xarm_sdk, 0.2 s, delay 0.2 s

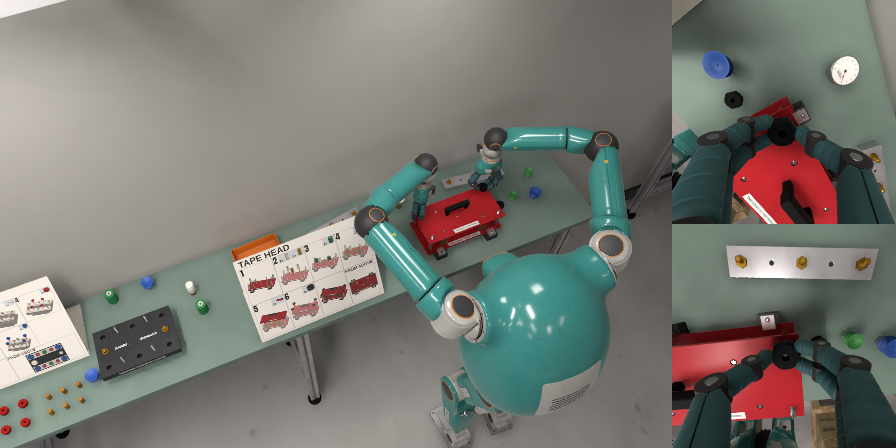R 496 -150 978, 0 1 -100, -6 -100 -1, 22, tips 0 -20 145, 12 19 146, -12 19 146. L 496 91 977, 1 1 -100, 85 -53 1, 22, tips 0 20 145, 12 -19 146, -12 -20 146. Base. Camera -489 721 2639, 52 -18 -83, -38 -93 -4
right.set_servo_cartesian([495.8, -150.2, 978.1, -179.7, 0.1, -3.2])
right.set_gripper_position(150)
right.move_thumb(0.0, -20.0, 144.8)
right.move_index(11.5, 19.4, 146.1)
right.move_middle(-11.5, 19.3, 146.0)
left.set_servo_cartesian([495.5, 91.2, 977.1, 179.7, -0.8, 58.3])
left.set_gripper_position(150)
left.move_thumb(0.0, 19.7, 144.9)
left.move_index(11.5, -19.4, 146.2)
left.move_middle(-11.5, -19.8, 146.3)
base.move(0.0, 0.0, 0.0)

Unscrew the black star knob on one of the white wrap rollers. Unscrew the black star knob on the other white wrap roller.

right.set_servo_cartesian([494.0, -151.3, 979.4, -179.7, -0.3, 50.3])
right.set_gripper_position(50)
right.move_thumb(0.0, -1.9, 137.5)
right.move_index(11.5, 4.9, 141.2)
right.move_middle(-11.5, 5.6, 141.1)
left.set_servo_cartesian([495.7, 91.9, 978.3, 179.1, -0.3, 112.0])
left.set_gripper_position(51)
left.move_thumb(0.0, 1.2, 137.1)
left.move_index(11.5, -6.5, 141.9)
left.move_middle(-11.5, -5.6, 141.4)
base.move(-0.1, -0.1, 0.0)
